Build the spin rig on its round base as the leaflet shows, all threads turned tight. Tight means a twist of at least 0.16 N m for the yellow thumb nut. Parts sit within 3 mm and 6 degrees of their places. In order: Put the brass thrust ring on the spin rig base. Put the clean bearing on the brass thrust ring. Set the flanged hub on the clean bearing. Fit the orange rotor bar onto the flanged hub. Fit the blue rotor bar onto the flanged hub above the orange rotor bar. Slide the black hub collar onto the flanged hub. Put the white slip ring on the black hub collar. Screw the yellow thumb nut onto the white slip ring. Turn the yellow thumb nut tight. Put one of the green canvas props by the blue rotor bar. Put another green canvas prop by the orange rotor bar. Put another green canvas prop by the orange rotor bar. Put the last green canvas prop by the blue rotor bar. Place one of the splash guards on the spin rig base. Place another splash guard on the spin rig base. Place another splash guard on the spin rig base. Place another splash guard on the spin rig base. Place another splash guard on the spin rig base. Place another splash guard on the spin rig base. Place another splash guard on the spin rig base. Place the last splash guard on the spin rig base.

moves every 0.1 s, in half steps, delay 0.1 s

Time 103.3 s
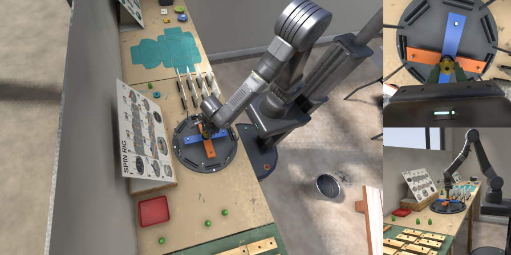C560 R521704358500600500468500595035e573570372

R502500499500606500500
R502500499500606500500
R502500499500604500500
R500500500500604500500
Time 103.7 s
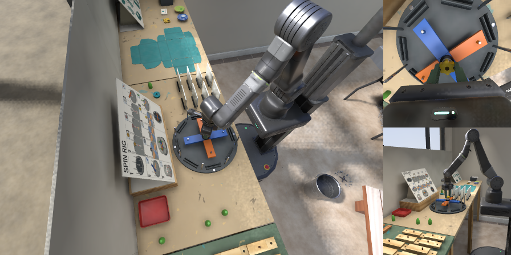C560 R521704358500600500547500588035e573570372

R501500502500604500500
R501500502500604500500
R501500502500604500500
R503500500500604500500
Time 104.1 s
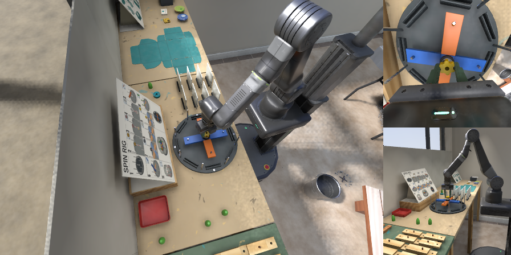C560 R521704358500600500596500527035e573570372

R503500500500604500500
R503500500500604500500
R503500500500604500500
R503500500500598500500
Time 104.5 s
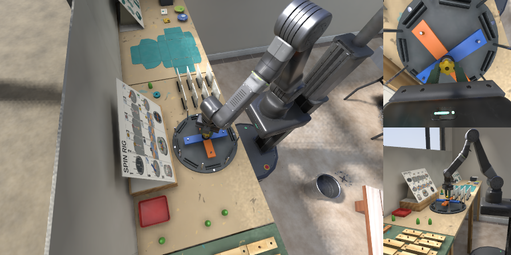C560 R521704358500600500586500450035e573570372

R503500500500560500500
R503500500500520500500
hold
hold
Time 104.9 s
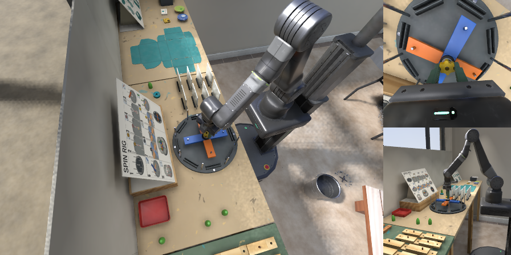C560 R521704358500600500569500428035e573570372

R503500500500500500512
hold
hold
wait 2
R501498502
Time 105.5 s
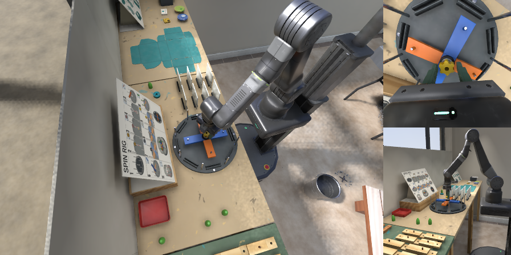C560 R522704358500600500569500428047e572570372

R501498502500492500500
R501498502500454500500
R501498502500416500500
R501498502498400501500
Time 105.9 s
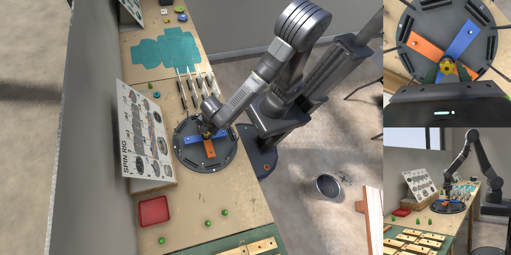C560 R521704358500600500590500456047e573570372

R501500502498396501500
R501500502500396500500
R502498499500396500500
R502498499500396500500
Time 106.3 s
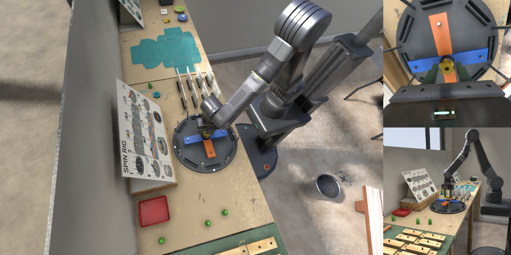C560 R521704358500600500594500534047e573570372

R501498502500396500500
R501500502500396500500
R501500502500396500500
R501498502500396500500
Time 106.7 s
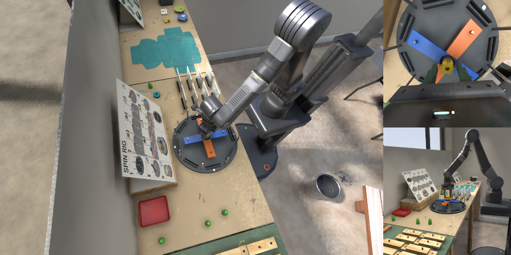C560 R521704358500600499541501591047e572570372

R501498502500396500500
R503498500500396500500
R503500500500396500500
R501500502500396500500
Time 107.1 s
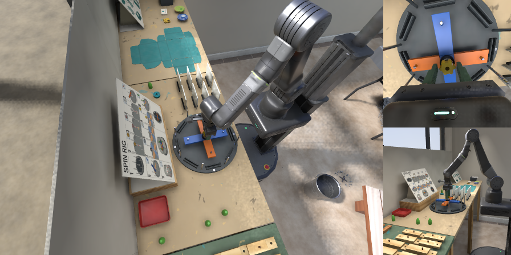C560 R522704358500600500463501593047e572570372

R501498502500396500500
R501498502500396500500
R501498502500396500500
R501500502500396500500
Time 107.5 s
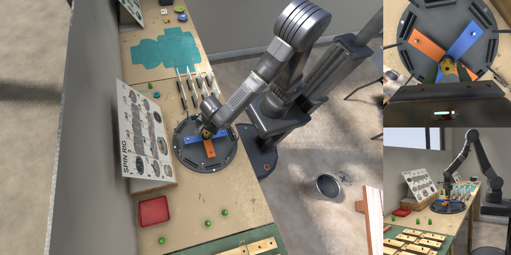C560 R521704358501600500407501537047e572570372

R501500502500396500500
R501498502500396500500
R503498500498396501500
R503498500498396501500
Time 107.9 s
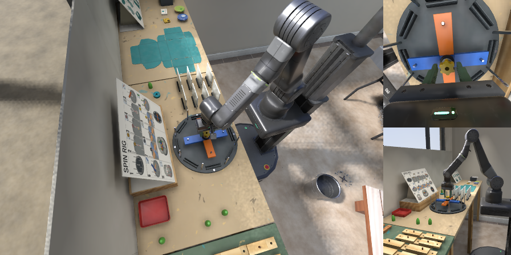C560 R521704358500600500409501459047e572570372

R501500502500396500500
R501500502500396500500
R501498502500404500500
R501498502500440500500
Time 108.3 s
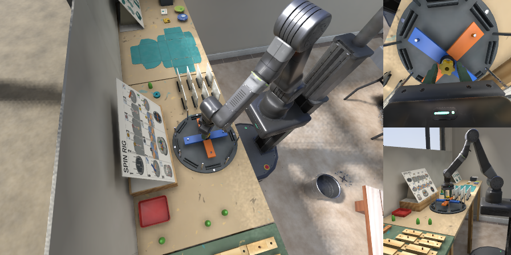C560 R521704358500600501464501407047e572570372

hold
hold
R503498500500500500476
hold
hold
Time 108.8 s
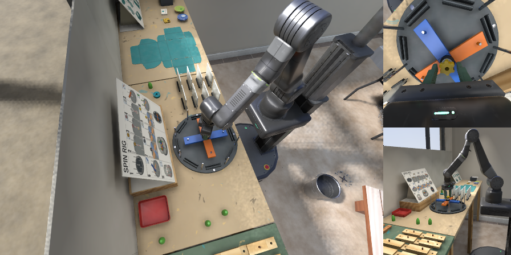C560 R522704358500600501473501404047e572570372

hold
hold
hold
R500500500498508501500
R500500500498544501500
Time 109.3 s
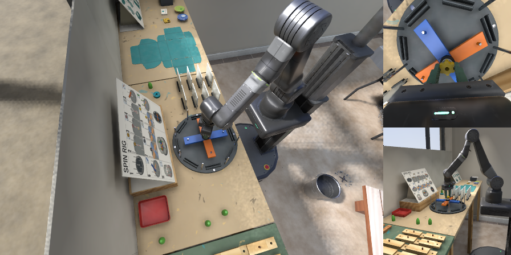C560 R522704358500600500471500404035e572570372

R501500502501584502500
R501500502501602502500
R501500502500604500500
R501500502500604500500
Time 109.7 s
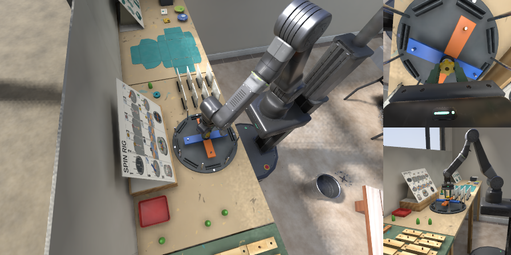C560 R521704358501600500415501447035e572570372

R501500502501604502500
R501500502501604502500
R502500503500604500500
R502500503500604500500
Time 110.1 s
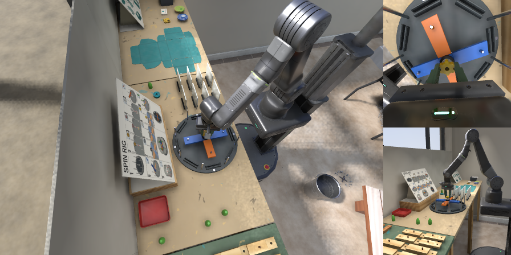C560 R521704358501600500403501525035e572570372

R502500503503604500500
R504500502502604499500
R504500502500604500500
R504500502500604500500
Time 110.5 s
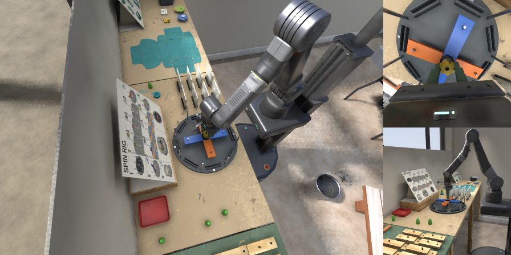C560 R521704358500600499451501587035e572570372

R504500502502604499500
R504500502502604499500
R506500501500604500500
R504500499500604500500
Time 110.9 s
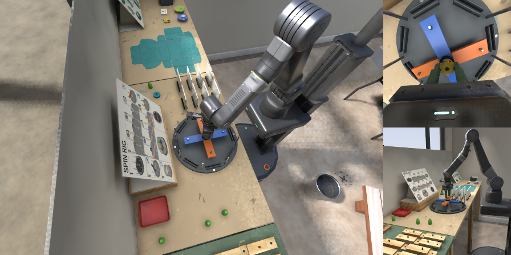C560 R521704358500600499528501596035e572570373

R504500499500604500500
R504500499500604500500
R504500499500604500500
R504500499500604500500
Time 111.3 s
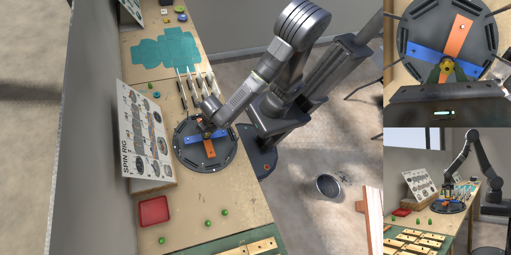C560 R521704359499600500589501546035e573570372

R503500498500604500500
R503500498500604500500
R502500499500604500500
R502500499500604500500
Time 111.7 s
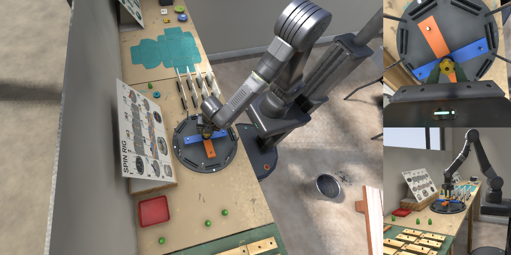C560 R521705359499600500595501468035e572570372

R502500499500596500500
R502500499500558500500
R502500499500520500500
hold
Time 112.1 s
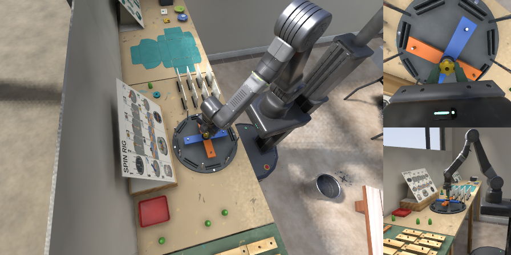C560 R522705359500600501570501428035e572570372

hold
R502500499500498500512
hold
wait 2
R502500499500492500500
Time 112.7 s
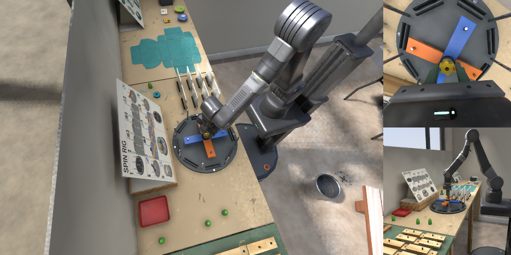C560 R522705358500600501570501428047e572570372

R501498502500454500500
R501498502500414500500
R501498502499398498500
R501498502499396498500
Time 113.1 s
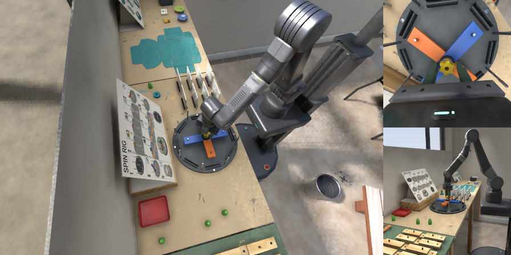C560 R521705358500600500594501466047e572570372

R501500502500396500500
R503500500498396501500
R503498500500396500500
R501498502500396500500
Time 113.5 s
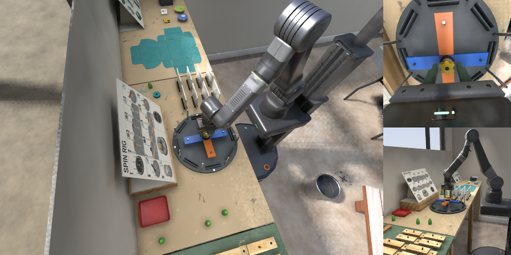C560 R522705358500600500590501544047e572570372

R501498502500396500500
R501500502500396500500
R503500500500396500500
R503498500500396500500
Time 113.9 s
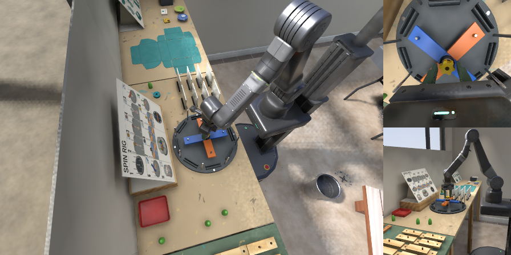C560 R521705358500600500530500595047e572570372

R501498502500396500500
R501498502500396500500
R501500502500396500500
R501500502500396500500
